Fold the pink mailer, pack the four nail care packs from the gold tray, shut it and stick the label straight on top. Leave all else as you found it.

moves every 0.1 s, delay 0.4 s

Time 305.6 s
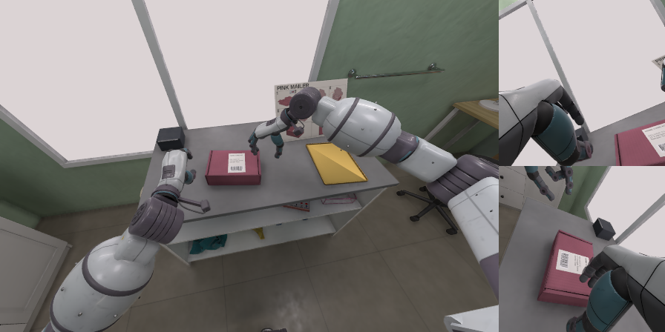C549 R523621372504600500407504537071t522512653i530604655m506604655e636579299 L447608346499572569521568429019t521470653i523414655m509446592e382637213 E492549

R503500499
hold
hold
hold
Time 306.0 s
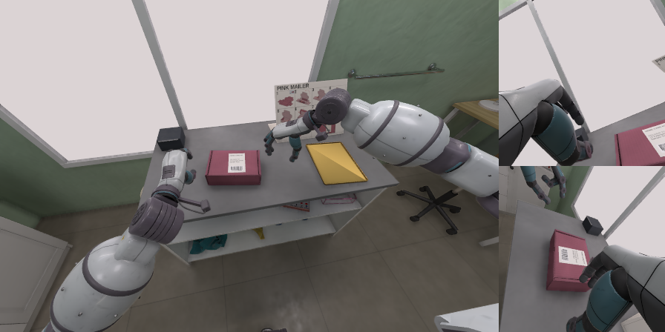C549 R533617366501600500411500545071t522512653i530604655m506604655e645575290 L447608346499572569521568430019t521470653i523414655m509446592e382637213 E492549

hold
hold
hold
hold
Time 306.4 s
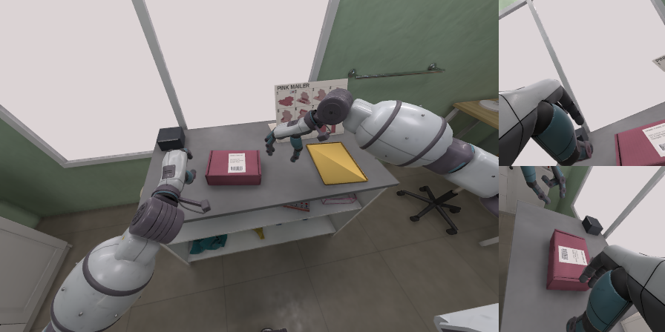C549 R533617366501600500411500545071t522512653i530604655m506604654e646574289 L448608346498572569521568429019t521470653i523414655m509446592e382637213 E492549

hold
hold
hold
hold
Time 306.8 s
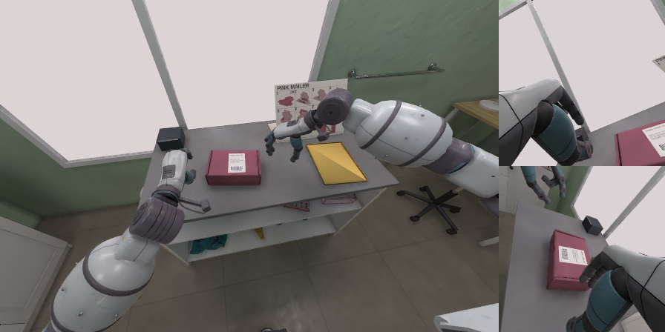C549 R533617366501600500411501545071t522512653i530604655m506604654e646575289 L448608346498572569521568429019t521470653i523414655m509446592e382637213 E492549

hold
hold
hold
hold
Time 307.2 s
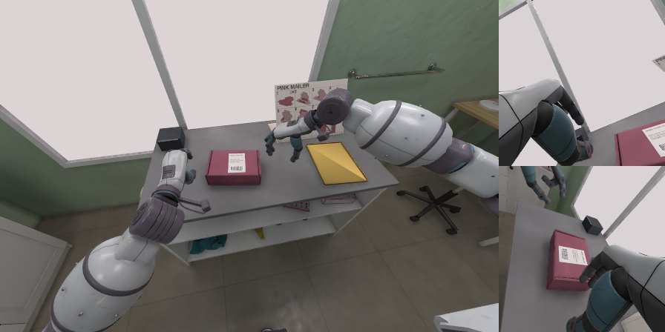C549 R533617366501600500411501545071t522512653i530604655m506604654e646575289 L447608346498572569521568429019t521470653i523414655m509446592e382637213 E492549

done
